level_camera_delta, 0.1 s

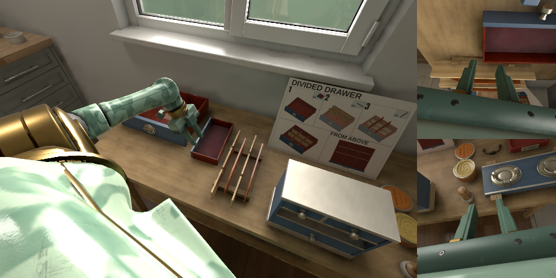R 616 457 -73, 26 68 69, 93 0 -36, 32. L -46 541 487, 42 90 -14, 51 -11 85, 32. Base. Head 47 48. Camera 667, 0 74 67, 100 0 0

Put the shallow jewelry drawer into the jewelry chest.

R500500500 L487513503492486501500 B500500500 E500500
